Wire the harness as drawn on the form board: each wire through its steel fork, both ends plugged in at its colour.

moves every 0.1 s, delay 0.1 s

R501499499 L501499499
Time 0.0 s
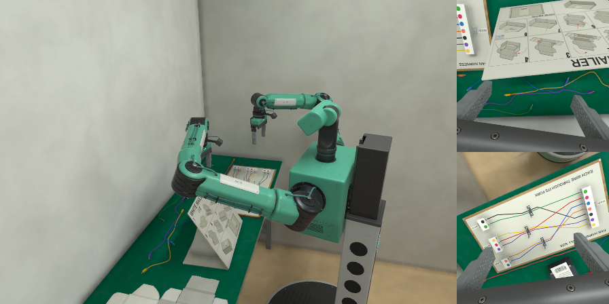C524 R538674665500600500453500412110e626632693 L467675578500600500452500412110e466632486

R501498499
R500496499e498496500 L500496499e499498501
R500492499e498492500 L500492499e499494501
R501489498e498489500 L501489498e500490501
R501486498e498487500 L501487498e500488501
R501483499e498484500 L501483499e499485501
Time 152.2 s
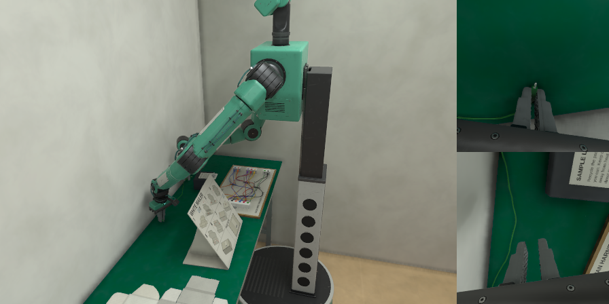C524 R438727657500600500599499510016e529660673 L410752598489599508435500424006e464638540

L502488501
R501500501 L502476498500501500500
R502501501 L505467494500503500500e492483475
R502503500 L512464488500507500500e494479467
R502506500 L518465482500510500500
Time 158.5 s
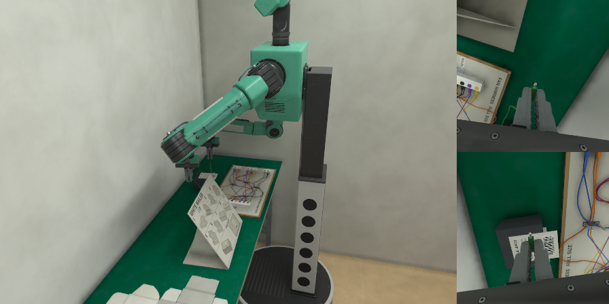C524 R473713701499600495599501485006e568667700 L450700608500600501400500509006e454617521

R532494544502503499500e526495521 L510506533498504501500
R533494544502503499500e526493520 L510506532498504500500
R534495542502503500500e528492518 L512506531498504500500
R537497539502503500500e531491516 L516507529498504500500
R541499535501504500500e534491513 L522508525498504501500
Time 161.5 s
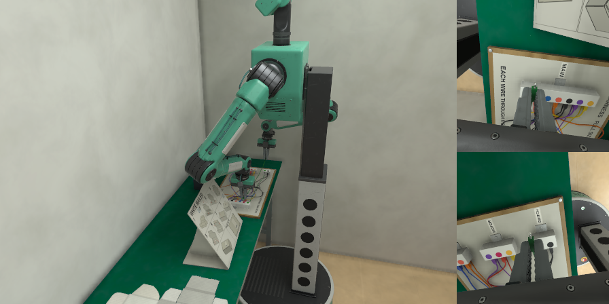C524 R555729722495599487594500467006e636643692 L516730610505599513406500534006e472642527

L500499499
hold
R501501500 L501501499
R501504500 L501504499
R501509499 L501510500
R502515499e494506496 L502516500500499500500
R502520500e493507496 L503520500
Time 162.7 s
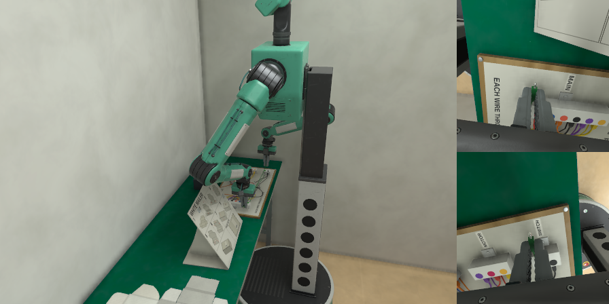C524 R555742722495599487594500467006e632647691 L516743610504599513406499533006e476646529

R497500483 L507500516e501506516
R494500471500498500500 L510499526500498500500e503510525
R491500464499497500500 L512499533500497500500e506513530
R491499462500497500500 L514499536
R493501467500498500500 L512501531500498500500
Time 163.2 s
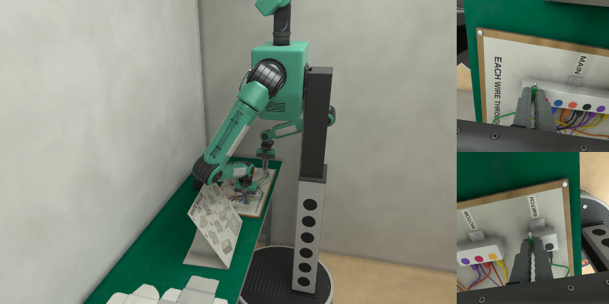C524 R552742709496599487596500471006e632648684 L521743622504599513405500530006e479652542

R496505478 L509504520
R498508489e495504492 L505507509
R500509498e495504496 L501510501
R501508501 L500509497
R501504501
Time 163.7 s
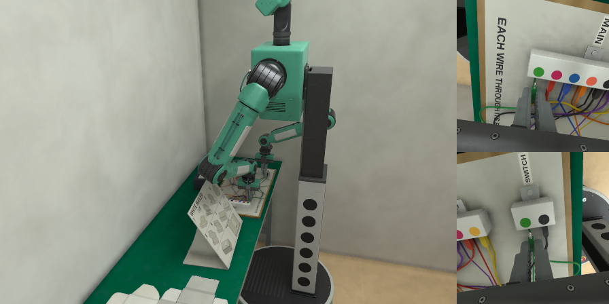C524 R550746701496599487596500472006e630650680 L524747630504599513404500528006e482655547

hold
hold
R501499503 L500499496
R501500506501499500500 L499499493499500500500
R502500509 L498499491
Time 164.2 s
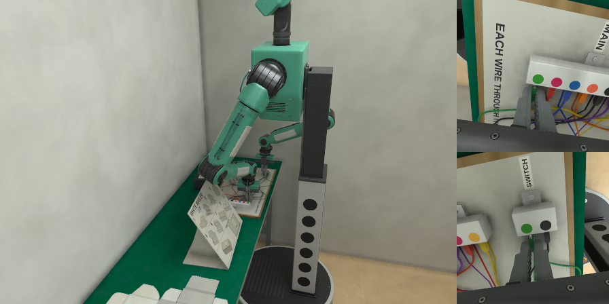C524 R550747703496599487596500472006e630650681 L523747628504599513404500528006e482654546

R503500510501500500500 L498500490499500501500
R504499512502500499500 L497500487498500501500
R504500512503500499500 L496500484496500501500
R503500509
L496501483
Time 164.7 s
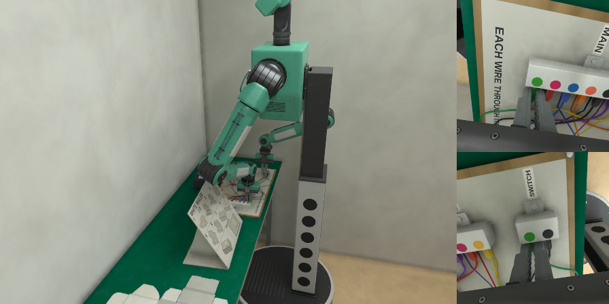C524 R551747705496599486596500472006e630650683 L523747628505599516404500529006e482654544

hold
hold
L497500486
L498500489
L499500493496499501500
L500499496
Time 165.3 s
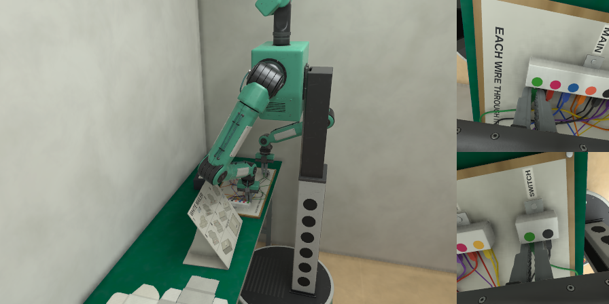C524 R551747705496599486596500472006e630650683 L523747628504599515404500529006e482654545

R503500509 L501499499498500501500
L501499501
L501499499
L500499496499500500500
L499499492
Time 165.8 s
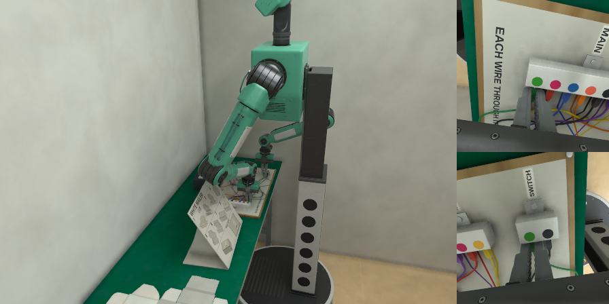C524 R551747705496599486596500473006e630650684 L523747628504599514404500528006e483655545

L498499489497500500500
L497499486496500501500
L496499484e495496496
hold
L496500484
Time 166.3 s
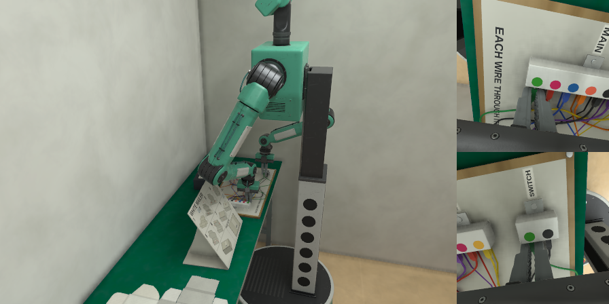C524 R551747705496599486596500472006e630650683 L523747628505599516404500529006e482654544

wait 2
L497500486
L498500489
L499501493496499501500
L500501496
L501500500
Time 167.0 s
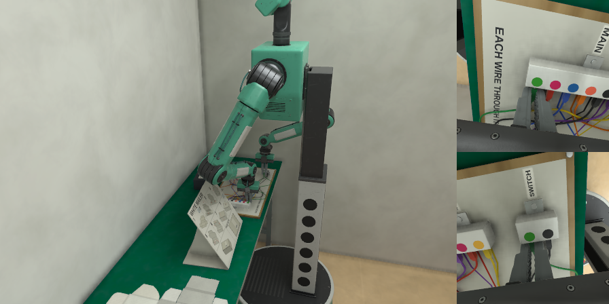C524 R551747705496599486596500472006e630650684 L523747628504599514404500528006e482654545

L502500503499500500500
L501500501
L501500498500500500500
L499500494499500501500
L498501490
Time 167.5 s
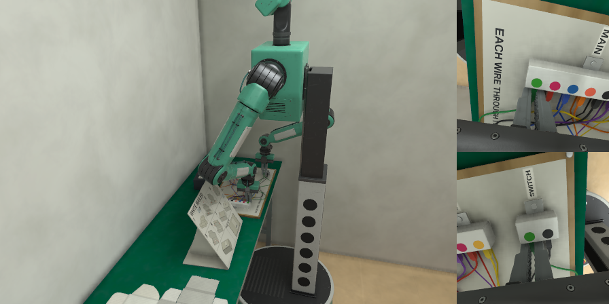C524 R551747705496599486596500473006e630650684 L523747628504599514404500528006e482654545

L498501488
L497501487497500501500
L498501490
hold
hold
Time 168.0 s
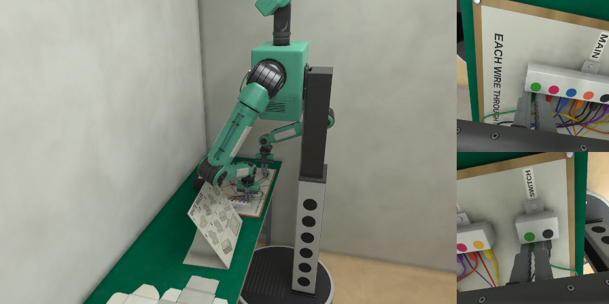C524 R551747705496599486596500472006e630650684 L523747626504599514404500529006e482654544

R503500507 L499501492
R502500505 L499501495
R502500503 L500501497
R501500501502500500510 L501501499497500500510
R501500500502500500507 L501501499498500500507
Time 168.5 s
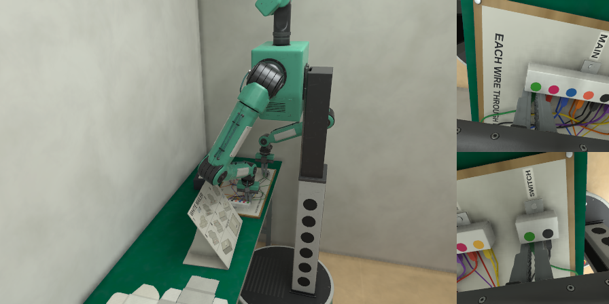C524 R551747705496599488596500472017e630650683 L523747626504599512404500529007e482654545

hold
hold
hold
hold
R500498499 L501498500
R500494499 L500493500
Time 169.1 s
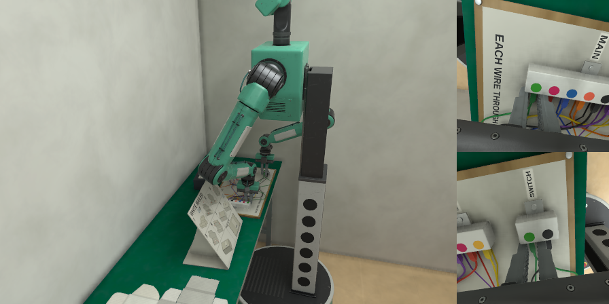C524 R551747705497599489596500472013e630650682 L523748626504599511404500529013e482654545

R501487500e504497497 L500487499
R501475500e508494498 L501476498e491493496
R501464500500500500514e512491500 L502465497500500500514e488491494
R501455502501500500500e514489502 L506460491499500501500e490492492
R502451504503500499523e514488503 L511460485497500501530
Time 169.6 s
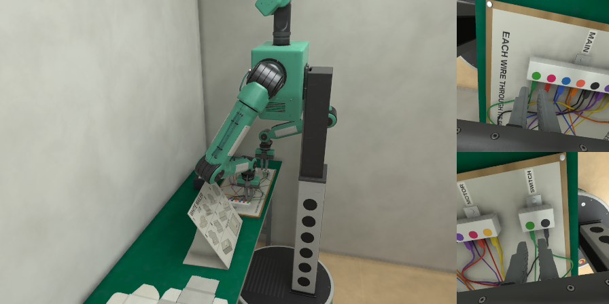C524 R551734705497599489596500472027e635646682 L523736626503599511404500529027e478651542

R503448507505500499500e513488505 L515460478495500501500
R504447509505500499517e512488506 L518462474495500502517
R504451510505500498500e509490507 L517466474495500502500
R503458508504500498505e506493507 L515471478495500501505
R502471506503500499500e504496505 L511479485496500501500
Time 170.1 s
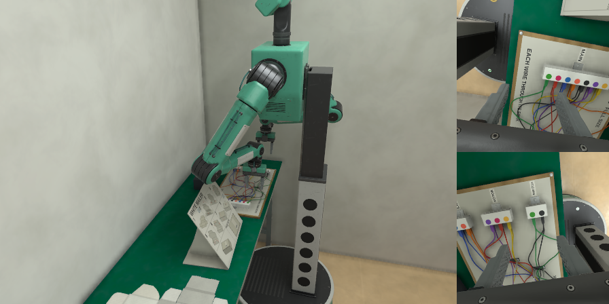C524 R552707710499600498596500472070e641640685 L531715614501600503404500529070e477649537

R501482503 L507488490
R501491501501500500500 L503494495
hold
hold
hold
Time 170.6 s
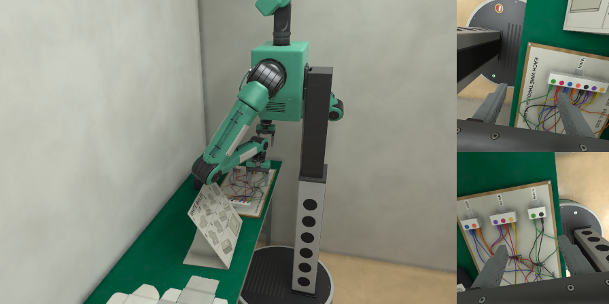C524 R553701711500600500596500472070e642639686 L533711610500600500404500529070e477649536

hold
L501500500
hold
L501500500
hold
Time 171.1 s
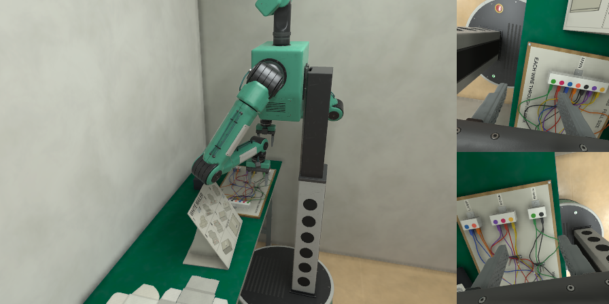C524 R553701711500600500596500472070e642639686 L533711610500600500404500529070e477649537

hold
hold
hold
hold
hold
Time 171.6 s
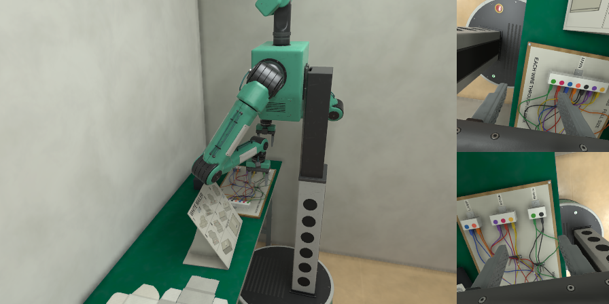C524 R553701711500600500596500472070e642639686 L533711610500600500404500529070e477649537

done
